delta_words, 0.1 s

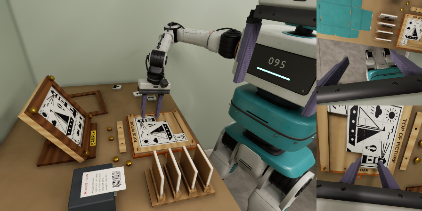R -14 486 689, -9 100 -3, -97 -9 -24, 53. L 220 154 314, 0 100 0, -52 0 86, 128. Base. Camera 1391, 2 53 85, 100 -5 0

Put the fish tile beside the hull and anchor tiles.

R right 7 up 15 away 31 tipright 1 open 6 L right 0 B500500500
